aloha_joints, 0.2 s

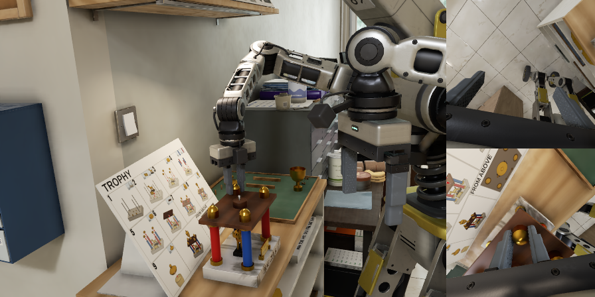R joints 113 29 -124 100 108 -66 130, 448 -133 167, 0 0 -100, -94 -34 0, 24. L joints 138 77 -118 117 -72 102 -140, 342 344 305, 0 0 -100, 0 -100 0, 110. Torso joints 436. Base. Camera 629 843 535, -15 -96 -25, -98 17 -6
[2.410, 1.339, -2.061, 2.044, -1.259, 1.783, -2.448, 1.00, 1.979, 0.515, -2.160, 1.738, 1.884, -1.161, 2.274, 0.22, 0.436, 0.000, 0.000, 0.000]

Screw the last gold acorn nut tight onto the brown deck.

[2.409, 1.339, -2.062, 2.044, -1.260, 1.781, -2.448, 1.00, 2.013, 0.493, -2.212, 1.737, 1.922, -1.122, 2.707, 0.18, 0.436, 0.000, 0.000, 0.000]
